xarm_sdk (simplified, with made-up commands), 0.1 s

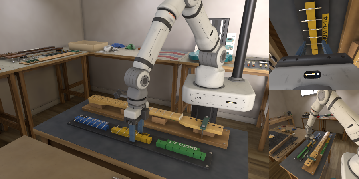R 547 -240 27, 1 0 -100, -99 14 -1, 54. Base. Camera 1168 -18 456, -88 -32 -35, -35 94 0
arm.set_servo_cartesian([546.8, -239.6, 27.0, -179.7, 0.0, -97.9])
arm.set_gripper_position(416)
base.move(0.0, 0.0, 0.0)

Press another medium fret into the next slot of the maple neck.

arm.set_servo_cartesian([543.1, -242.2, 43.9, -179.6, -0.1, -97.9])
arm.set_gripper_position(339)
base.move(-0.1, 0.0, 0.0)
